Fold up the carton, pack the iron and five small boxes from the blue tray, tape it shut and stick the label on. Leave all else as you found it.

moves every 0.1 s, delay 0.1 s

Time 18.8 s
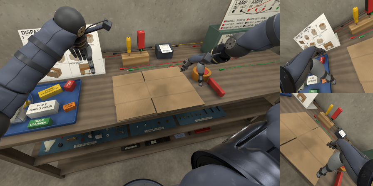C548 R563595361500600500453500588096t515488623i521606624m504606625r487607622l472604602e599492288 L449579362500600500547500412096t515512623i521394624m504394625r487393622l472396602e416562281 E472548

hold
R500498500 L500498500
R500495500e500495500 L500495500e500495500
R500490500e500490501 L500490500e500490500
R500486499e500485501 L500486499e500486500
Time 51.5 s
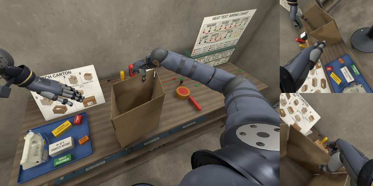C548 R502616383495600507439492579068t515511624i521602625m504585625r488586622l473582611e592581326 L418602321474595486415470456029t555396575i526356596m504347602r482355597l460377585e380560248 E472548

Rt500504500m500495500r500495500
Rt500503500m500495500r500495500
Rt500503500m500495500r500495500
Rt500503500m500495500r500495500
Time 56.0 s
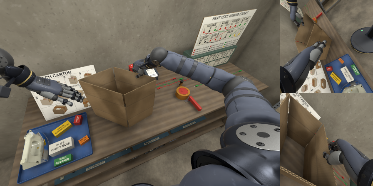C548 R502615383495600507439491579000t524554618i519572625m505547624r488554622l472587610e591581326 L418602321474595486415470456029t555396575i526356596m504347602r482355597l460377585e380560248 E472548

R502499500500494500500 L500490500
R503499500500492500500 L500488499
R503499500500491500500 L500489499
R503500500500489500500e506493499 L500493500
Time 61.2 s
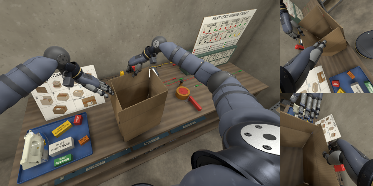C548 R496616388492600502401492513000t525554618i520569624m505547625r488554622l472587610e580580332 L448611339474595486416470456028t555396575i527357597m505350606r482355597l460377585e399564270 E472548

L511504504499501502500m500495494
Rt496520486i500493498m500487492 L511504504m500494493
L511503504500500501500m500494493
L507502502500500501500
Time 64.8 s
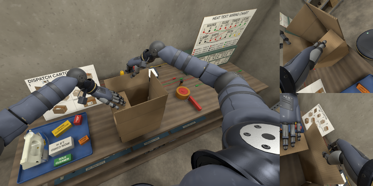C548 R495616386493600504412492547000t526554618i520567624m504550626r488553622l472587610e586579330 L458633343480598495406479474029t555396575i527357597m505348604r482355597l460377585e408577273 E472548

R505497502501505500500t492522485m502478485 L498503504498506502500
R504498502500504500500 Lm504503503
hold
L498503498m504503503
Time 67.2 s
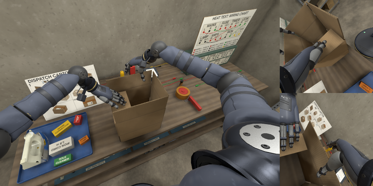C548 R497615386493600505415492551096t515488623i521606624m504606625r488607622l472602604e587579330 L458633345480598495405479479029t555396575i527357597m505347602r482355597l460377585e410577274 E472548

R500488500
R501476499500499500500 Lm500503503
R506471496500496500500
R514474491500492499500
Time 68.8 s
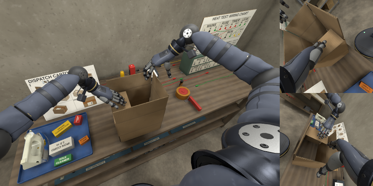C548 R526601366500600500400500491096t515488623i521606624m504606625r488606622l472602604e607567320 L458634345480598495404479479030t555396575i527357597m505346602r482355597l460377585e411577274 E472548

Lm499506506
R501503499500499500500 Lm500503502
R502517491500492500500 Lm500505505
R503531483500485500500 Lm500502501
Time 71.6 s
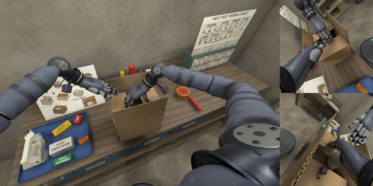C548 R502634348500600501406500465096t515485621i521606624m504605626r488606622l472602603e594584324 L451615345498600492410495456029t555396575i527357597m504347602r482355597l460377585e400572268 E472548

L513485498499478482500
L518491497499478482500e485511481
L519493496499478482500e487513481
Rm500501499 L519494497499478483500
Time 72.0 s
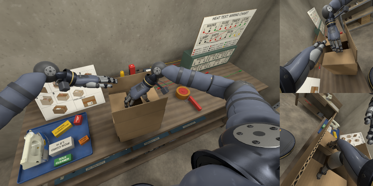C548 R502634348500600501406500465096t515485621i521606624m504606626r488606622l472602603e593584324 L458610343524597494428514432029t555396575i527357597m504347602r482355597l460377585e395576262 E472548

L519495502500478483500
Rt501499500 L515498518500481485500
Rm500502500 L509503535500486488500
L503510545500492493500
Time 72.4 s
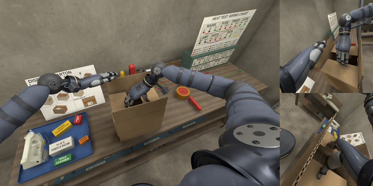C548 R502634348500600501406500465096t514484621i521606624m504606625r488606622l472603603e594584324 L466609351549587506459529413029t555396575i527357597m504347602r482355597l460377585e395584259 E472548

L499516544
L502522524
L506526501500500501500
L506523488e497509492
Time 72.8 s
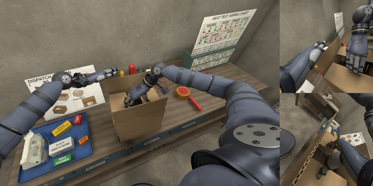C548 R501634348500600501406500465096t515485621i521606624m505607625r488606622l472603603e593584323 L467616362550586507462529412029t555396575i527357597m504347602r482355597l460377585e403587264 E472548

L505517484
Rm499500501 L506512482
Rt502500500 L507510481
L508510480
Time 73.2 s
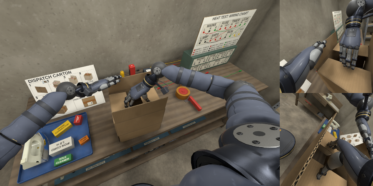C548 R502634348500600501406500465096t514484621i521606624m504607625r488606622l472603603e593584324 L470623355550586508462529412030t555396575i527355595m504347602r482355597l460377585e401590261 E472548

L508512479i500501502
Rm499500500 L508515479r500501502
L507516481i500503504
R501503503 L504514488i500504505r500503504
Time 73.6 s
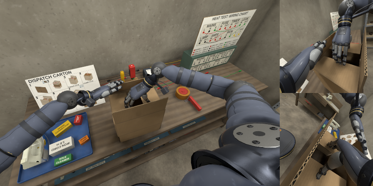C548 R502634348500600501406500465096t516484621i521606624m504607626r488606622l472603603e593584324 L473625347550586509462531413031t555396575i527354594m504347602r483352594l460377585e398593255 E472548

Lr499502503
Rt500500499
Li499503503
hold
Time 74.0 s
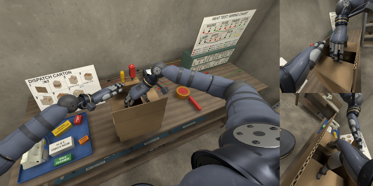C548 R501634348500600501406500465096t515484620i521606624m504607626r488606622l472603603e593584324 L473627345550586510462531413030t555396575i528355595m504347602r483353595l460377585e397594253 E472548

Li498503504r498503503
R502499502t500499500m500500499 Li498504504
R504483502 Li498504505
R507465501499501499500 L501508500i498504504r499503503
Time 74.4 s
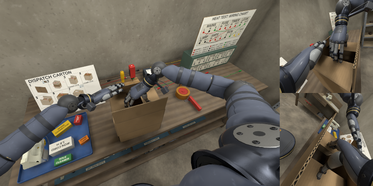C548 R502633348500600501406500465096t515484620i521606624m503607625r488606622l472603603e593584324 L473627345550586510462531413030t555396575i527355595m504347602r482355597l460377585e397594253 E472548

R513459501500504499500t500502502m501499500 L502512494i498505506r499503503
R519462502500507500500t500504503m501499501 L504518488
R525467502500509500500 L505523486i498506507e499506493
R529471502499511500500 L505524487498500501500r499502502e500506493
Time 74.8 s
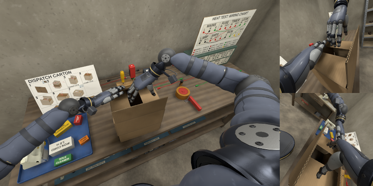C548 R508616348500600501404501472096t515487623i521606624m504607625r488606622l472603603e599577323 L475630342550586510462532413030t555396575i527355595m504347602r482357599l460377585e396596251 E472548

R531473503499512500500 L503524493500500502500i498506507l500499499
R532474504500512500500 L502524498502501502500i497506506
R532474503500512500500 L501524501504501503500r500501501l500500499
R531473502499512500500 L500524501504500503500r500501501l500501501
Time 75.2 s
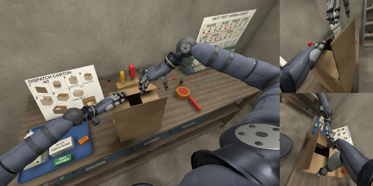C548 R524602349500600501400500493096t515488623i521606624m504606625r488606622l472603603e614563312 L476639339548586516461537416028t555396575i527359600m504347602r482357599l460376584e397600247 E472548

R531473502499512500500 L500524501504500503500
R529476502500511500500 L500524502504500503500l499502502
R517486502500507500500 L500517502501500502500i501497497l498501501
R505496502 L500510501i502495495r500501501l498502502
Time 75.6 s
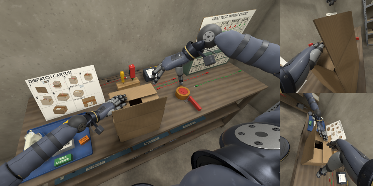C548 R535593350500600501400500508096t515488623i521606624m504606625r488606622l472603603e621553304 L475646340545586524460543419027t555396575i525362602m504347602r482357599l461376584e399604246 E472548

Ll498502500
Ll498503501
Ll498502500
Ll498502500
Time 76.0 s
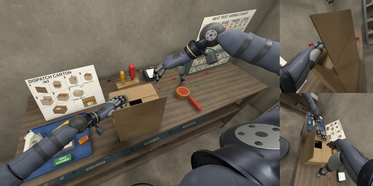C548 R536592349500600500400500508096t515488623i521606624m504606625r488606622l472603603e622552302 L476647340545586524460543419029t555396575i527357597m504347602r483356598l461375583e399604245 E472548

R501501501 Lr499501502l498504502
Lr499501502l498503503
Lr499501502
Lr499501501l498503504
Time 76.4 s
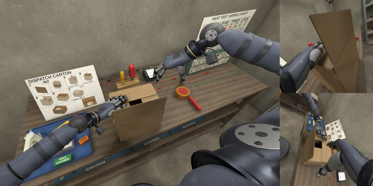C548 R536593350500600500400500508096t515488623i521606624m504606625r488606622l472603603e622552303 L476647340545586523460542419029t555396575i527357597m504347602r482355597l460375581e399604246 E472548

Lr499501501l498504505
Lr499500501
L498495500r499501502l499504505
L496478500l499505506
L490465496r500504504
R499500500 L481459490r501500500l499503504
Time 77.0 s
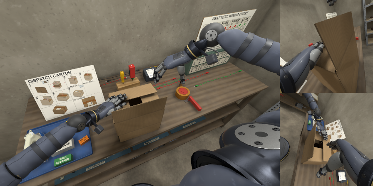C548 R536593350500600500400500508096t515488623i521606624m504606625r488606622l472603603e622552302 L475642340544587522460542419029t555396575i527357597m504347602r482355598l459377584e398603245 E472548

L474456485r501499498l501500500
L469456481l501498498
L466457479l501497498
L465458479e473470475
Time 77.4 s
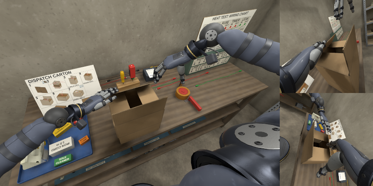C548 R536593350500600500400500508096t515488623i521606624m504606625r488606622l472603603e622552302 L465623334544587522460541418029t555396575i527357597m504347602r482356598l459379587e387594239 E472548

L474468484
L488485493l500500499
L498497499l500499498
hold
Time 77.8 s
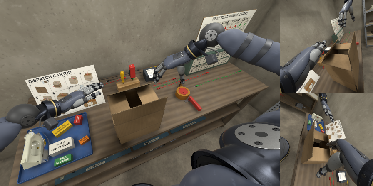C548 R536593350500600500400500508096t515488623i521606624m504606625r488606622l472603603e622552303 L454610327545587522460541418029t555396575i527357597m504347602r482355597l460377585e379585231 E472548

Ll500498498
hold
Ll500499499
Ll500499498 B500500506
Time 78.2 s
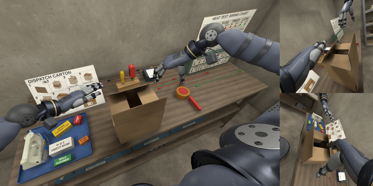C548 R536593350500600500400500508096t515488623i521606624m504606625r488606622l472603603e622552302 L454610327545587521460541418029t555396575i527357597m504347602r482355597l460377585e379585230 E472548

B500500516
B500500528
R498500500 L498500499l500499499 B500500539
B500500548
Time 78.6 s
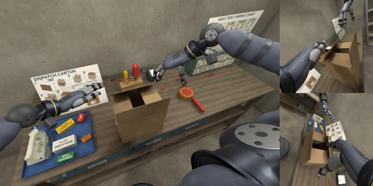C548 R535593350500600500400500508096t515488623i521606624m504606625r488606622l472603603e620552304 L454610327544587521460540418029t555396575i527357597m504347602r482355597l460378586e379585228 E472548

L498500499 B500500557
L499500499l499499498 B500500564
R499500500 B500500570
B500500573
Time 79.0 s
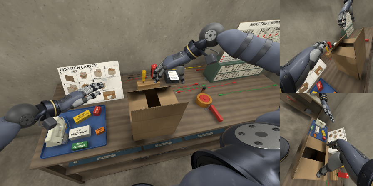C548 R535593350500600500400500508096t515488623i521606624m504606625r488606622l472603603e622552302 L453610327545587521460541418029t555396575i527357597m504347602r482355597l460377585e379585230 E472548

Ll500499499 B500500576
B500500576
L499500499l500498498 B500500575
Ll500498498 B500500573
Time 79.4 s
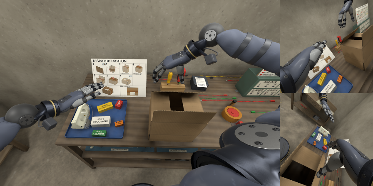C548 R535593350500600500400500508096t515488623i521606624m504606625r488606622l472603603e622553303 L453610327545587521460541418029t555396575i527357597m504347602r482355597l460377586e379585230 E472548

B500500569
L501500500 B500500562
B500500554
Ll500501501 B500500545
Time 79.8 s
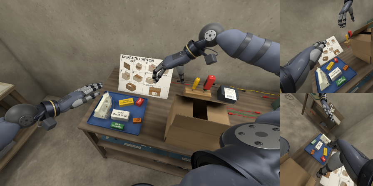C548 R535593350500600500400500508096t515488623i521606624m504606625r488606622l472603603e622553303 L453610327545587521460541418029t555396575i527357597m504347602r482355597l460376584e379585230 E472548

R502500499 B500500535
Ll500501501 B500500525
L502499500 B500500514
R502500500 L502499501 B499500502
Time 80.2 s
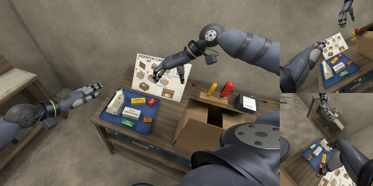C548 R536593350500600500400500508096t515488623i521606624m504606625r488606622l472603603e622552303 L453610327545587521460541418029t555396575i527357597m504347602r482355597l460377585e379585230 E472548

L502500501 B494500492
B488500482
B481500473
B474501464
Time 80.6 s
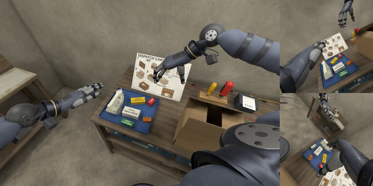C548 R536593349500600500400500508096t515488623i521606624m504606625r488606622l472603603e623552301 L454611327545587521460540418029t555396575i527357597m504347602r482355597l460377585e380585229 E472548

L502498497 B468501455
R503499497 B463502448
L501499499 B458502442
R501499499500501500500 B453503437
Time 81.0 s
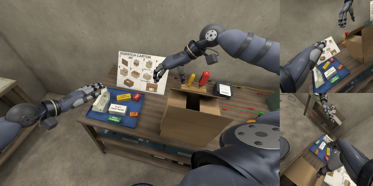C548 R536593349500600500400500508096t515488623i521606624m504606625r488606622l472603603e622552302 L454610327545587521460541418029t555396575i527357597m504347602r482355597l460377585e380585230 E472548

R500499498 B449503432
L501499498 B446504427
L501499498 B444504424
B443504423
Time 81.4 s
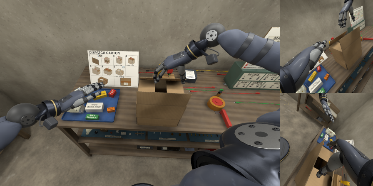C548 R536593349500600500400500509096t515488623i521606624m504606625r488606622l472603603e622552301 L454610327545587521460540418029t555396575i527357597m504347602r482355597l460377585e379585230 E472548

B442504422
R499499499 B442505421
B443505422
B445504427
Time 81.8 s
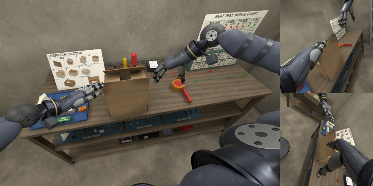C548 R536593349500600500400500509096t515488623i521606624m504606625r488606622l472603603e622551301 L454610327545587521460540418029t555396575i527357597m504347602r482355597l460377585e379585230 E472548

B447504431
B450504433
R497500500 B454503439
B459503447
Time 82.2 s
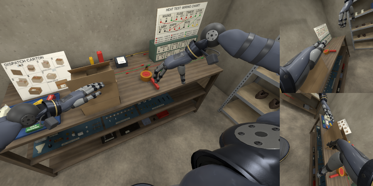C548 R536593350500600500400500509096t515488623i521606624m504606625r488606622l472603603e622551302 L454610327544587521460541418029t555396575i527357597m504347602r482355597l460377585e379585231 E472548

B464502452
B470502460
R497500501 L497501501 B477501469
L497501501 B483501478
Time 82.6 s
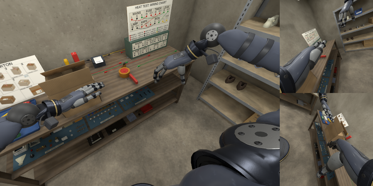C548 R536593350500600500400500509096t515488623i521606624m504606625r488606622l472603603e622552302 L454610327544587521460541418029t555396575i527357597m504347602r482355597l460377585e379585231 E472548

B489501486
R497501502500499499500 L497501501 B496501493
B504501497
B513501496
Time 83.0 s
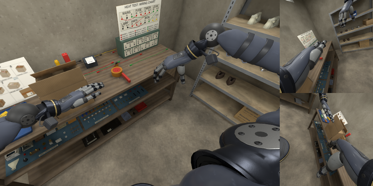C548 R536593350500600501400500508096t515488623i521606624m504606625r488606622l472603603e621552303 L454610327544587521460541418029t555396575i527357597m504347602r482355597l460377585e379585231 E472548

L499501502 B522501493
B530500490
B538500488
B545500489
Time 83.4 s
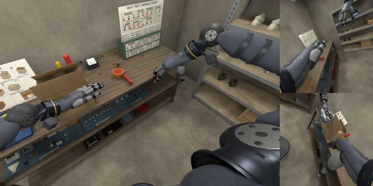C548 R536593350501600501400501508096t515488623i521606624m504606625r488606622l472603603e622552303 L454610327545587521460541418029t555396575i527357597m504347602r482355597l460377585e379585231 E472548

B552500490
B557499489
B561499488
B565499489
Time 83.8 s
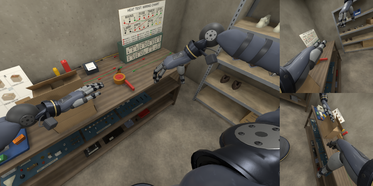C548 R536593350501600501400501508096t515488623i521606624m504606625r488606622l472603603e622552303 L454610327545587521460541418029t555396575i527357597m504347602r482355597l460377585e379585231 E472548

B567499490
B568499490
B568498491
B567498491
